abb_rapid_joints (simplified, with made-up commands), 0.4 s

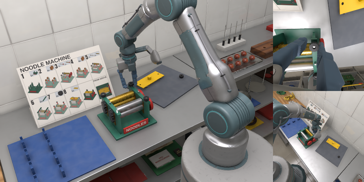R joints 4 33 99 -6 49 -150, 581 -64 144, -4 -8 -100, -50 -86 9, 34. Torso joints 233. Base. Camera -326 705 928, 62 -54 -57, -68 -73 -5
MoveAbsJ [4.5,33.2,99.2,-6.3,49.4,-150.4], v10, fine, tool0;
g_MoveTo 34.3;
Set_torso [232.7];
Set_base [0.0,0.0,0.0];

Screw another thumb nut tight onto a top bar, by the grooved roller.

MoveAbsJ [4.6,33.2,99.1,-6.1,49.6,-150.7], v10, fine, tool0;
g_MoveTo 0.3;
Set_base [0.0,0.1,0.0];
